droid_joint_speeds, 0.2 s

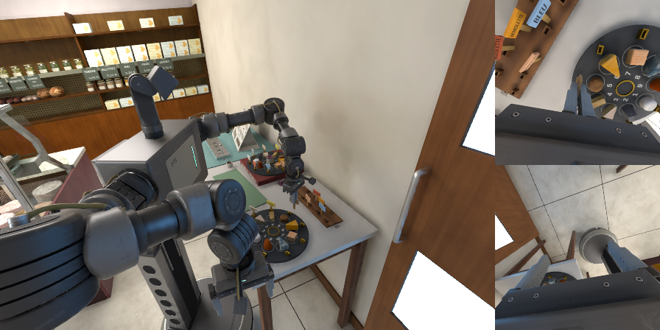R joints 136 51 -130 129 -71 19 -137, 409 -358 1141, 0 0 -100, -88 -47 0, 110. L joints 97 28 -115 102 -67 1 -50, 515 220 967, 1 0 -100, -54 -84 -1, 4. Torso joints 828. Base. Camera 519 -637 1667, -21 84 -50, 98 18 -9

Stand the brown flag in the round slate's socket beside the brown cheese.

[-0.02, -0.01, 0.01, 0.02, 0.01, -0.02, 0.03, 0.00, -0.13, 0.10, -0.03, 0.17, 0.08, -0.19, 0.14, 0.96, 0.008, 0.000, 0.000, 0.00]
